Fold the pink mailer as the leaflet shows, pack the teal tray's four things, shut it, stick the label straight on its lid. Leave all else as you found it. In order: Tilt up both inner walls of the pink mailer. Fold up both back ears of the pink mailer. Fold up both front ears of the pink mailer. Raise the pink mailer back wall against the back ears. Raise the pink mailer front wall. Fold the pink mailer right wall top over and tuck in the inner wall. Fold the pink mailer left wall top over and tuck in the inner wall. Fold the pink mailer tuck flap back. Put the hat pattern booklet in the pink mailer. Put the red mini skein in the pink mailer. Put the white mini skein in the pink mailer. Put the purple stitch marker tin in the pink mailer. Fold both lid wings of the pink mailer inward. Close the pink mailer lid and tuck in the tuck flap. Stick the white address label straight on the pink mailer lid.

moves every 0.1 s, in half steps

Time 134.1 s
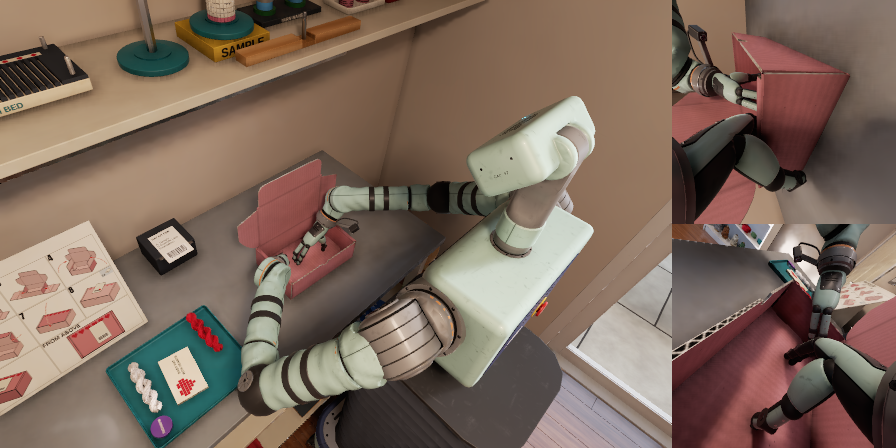C547 R508751449498600499421498438081t514494603i517589604m504588606e596692460 L478745429446576536438493422037t513486605i518436606m503436605e488698325

hold
hold
Rm497498501
Rm497499501
hold
hold
hold
Rm497500501
Rt501500500
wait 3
Rm497501501
hold
hold
Rm496501500
hold
hold
Rm497501501
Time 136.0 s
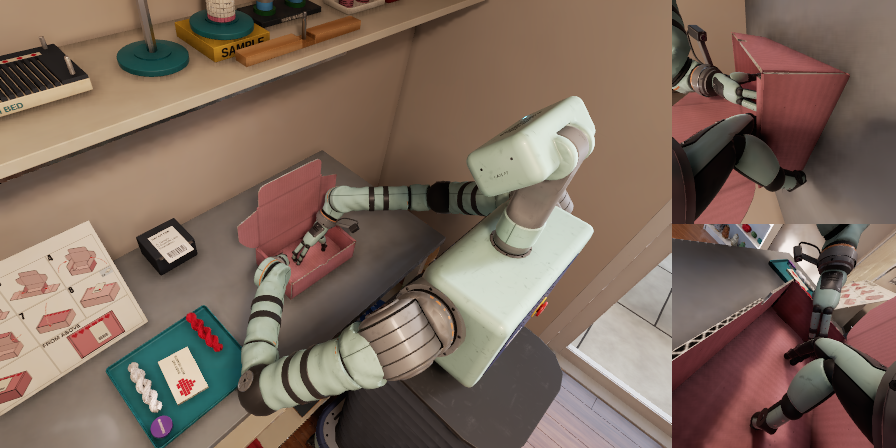C547 R508751449498600499421498438081t514494603i517589604m502590605e596691460 L478745429446576536438493421037t513486605i518436606m503436605e488698325

hold
Rm499500501
hold
Rm500499501
Rm501499502
Rt500501500m501498502
Rm501498502
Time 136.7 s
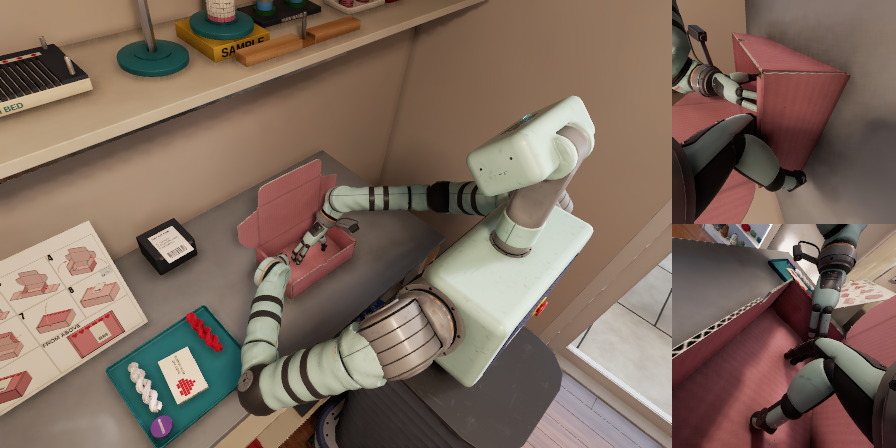C547 R508751449498600499421498439081t515494603i517589604m502591605e596691460 L478745429446576536438493422037t513486605i518436606m503436605e488698325

Rm501498501
Rm502497501
hold
hold
Rt499501500m502496502
hold
hold
Rt498501500m502495502
Rm503495502
Rm503494502
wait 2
Rt497501500
Rm503493501
hold
Rm503493502
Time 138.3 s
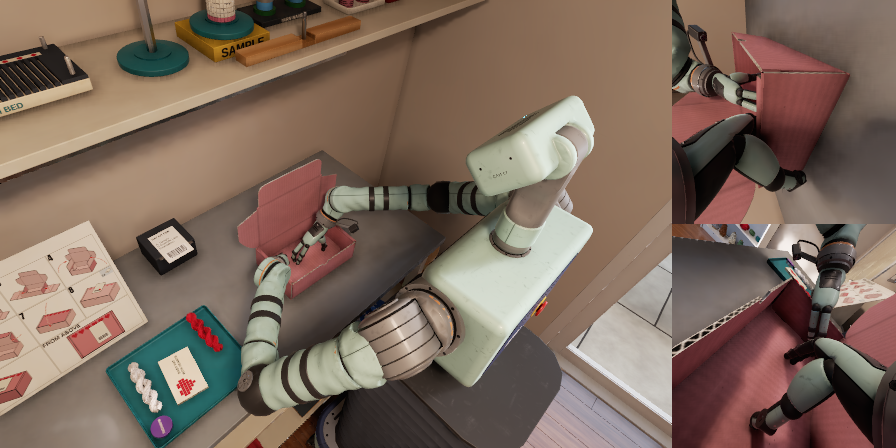C547 R508751449498600499420498440081t515494603i517589604m503591605e596691460 L478745429446576536438493421037t513486605i518436606m503436605e488698325

Rm503493502
Rt497501500
Rm503492502
hold
Rt496501500
hold
Rm503491502
hold
Rm503491503
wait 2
Rm503491502
